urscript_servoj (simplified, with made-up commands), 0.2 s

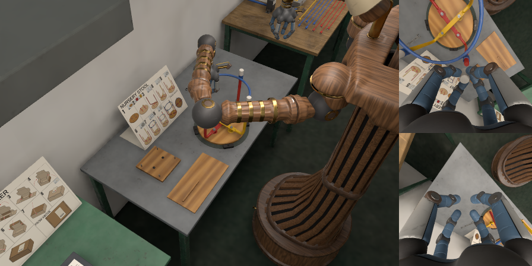R joints 83 88 -84 119 91 -96 -52, 539 -474 389, 0 0 -100, 4 100 0, 40, tips 0 -30 179, 30 0 179, 0 30 179, -30 0 179. L joints 47 93 -88 111 93 -90 64, 639 188 387, 0 -1 -100, -100 0 0, 11, tips 0 15 176, 16 -10 176, -15 -16 175, -11 12 174. Torso joints 384. Base. Camera -38 1306 1579, 35 -55 -75, -84 -54 1
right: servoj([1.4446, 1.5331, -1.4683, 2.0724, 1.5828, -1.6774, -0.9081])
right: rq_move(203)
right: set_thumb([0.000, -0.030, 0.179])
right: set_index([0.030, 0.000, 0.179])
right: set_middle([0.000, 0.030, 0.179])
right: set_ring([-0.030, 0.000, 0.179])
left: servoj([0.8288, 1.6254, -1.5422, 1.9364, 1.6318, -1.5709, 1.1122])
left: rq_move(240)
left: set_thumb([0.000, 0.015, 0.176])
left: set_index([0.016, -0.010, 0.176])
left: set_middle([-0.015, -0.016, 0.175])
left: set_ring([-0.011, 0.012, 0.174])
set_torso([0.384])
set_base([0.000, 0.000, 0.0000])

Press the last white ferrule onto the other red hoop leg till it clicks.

right: servoj([1.4442, 1.5336, -1.4676, 2.0724, 1.5836, -1.6778, -0.9077])
right: rq_move(202)
left: servoj([0.8327, 1.6063, -1.5618, 1.9447, 1.6070, -1.5588, 1.1154])
left: rq_move(255)
left: set_thumb([0.001, -0.012, 0.156])
left: set_index([-0.026, 0.001, 0.141])
left: set_middle([0.002, 0.025, 0.142])
left: set_ring([0.024, -0.001, 0.146])
set_base([0.000, 0.000, -0.0001])
